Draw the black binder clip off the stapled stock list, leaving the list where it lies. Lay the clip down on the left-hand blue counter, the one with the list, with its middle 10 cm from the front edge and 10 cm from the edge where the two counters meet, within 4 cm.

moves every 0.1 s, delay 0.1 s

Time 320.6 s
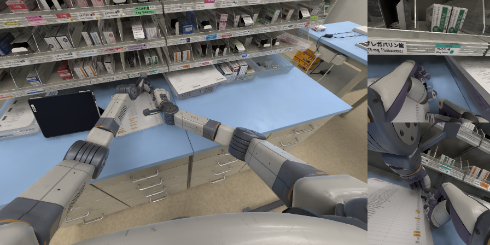C552 R459638401456572553491438578000t521542581i518542622m506543575r490541566l478539560e551606311 L455636418557573538546510411023t515481624i515430625m507456574r490460566l478460558e428602296

R499495500t500502499 L499497500l501500501
R500487498i503489494 Ll501500501
R501484498498500500500i501496498 L499498498
R501490498495500500500i499504502 L497495495502500500500
R502498498492501500500i499507503 L494494492503500500500
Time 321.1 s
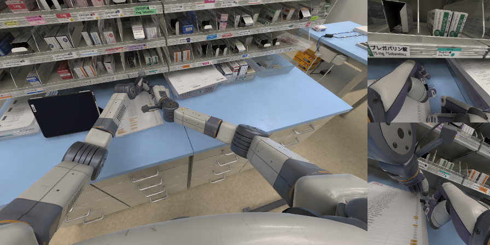C552 R459633400457575551491441580000t521542581i519539621m506543575r490541566l478539560e553603313 L455634417557573538545511412019t515477624i515430625m507456574r490460566l479460559e427604294

R501503496490501500500i499505502 L491496489503500500500
R501505496490501499500 L491499488503501499500
R500506497492501499500i500502501 L493503490503501499500
R501505499495501500500 L496504494
R500504500i500502501 L499503498501500500500
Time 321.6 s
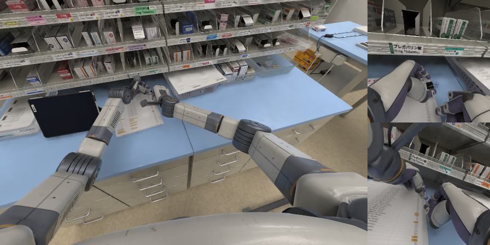C552 R460635398458581540493453588000t521543581i518545623m506543575r490541566l478539560e554600315 L451634412558570541545515412019t515477624i515430625m507456574r490460566l479460559e422609288

Ri499502501
Ri499502501
Ri499502501
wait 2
R500502500
R499508499
R499512498
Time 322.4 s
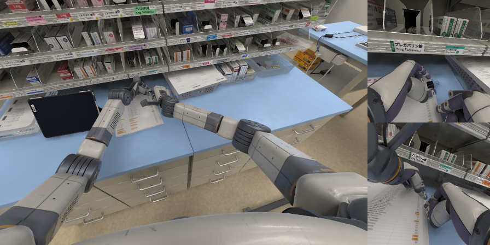C552 R460636398458581540493453588000t521544580i517547624m506543575r490541566l478539560e553600314 L451634412558570542545515412019t515477624i515430625m507456574r490460566l479460559e422609288

R499513498
R500512500
R501512500
Ri500501500
Ri500501500
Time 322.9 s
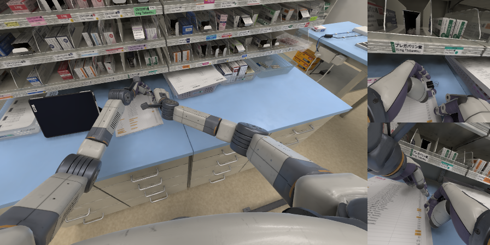C552 R459639398457581541493452587000t521544580i517548625m506543575r490541566l478539560e552603314 L451633412558570542545515412019t515477624i515430625m507456574r490460566l479460559e422609289

hold
Ri500501500
hold
Lt500497500i500502500
L502503506499500500500t500496500i500504500
L506504511497500500500t500496500
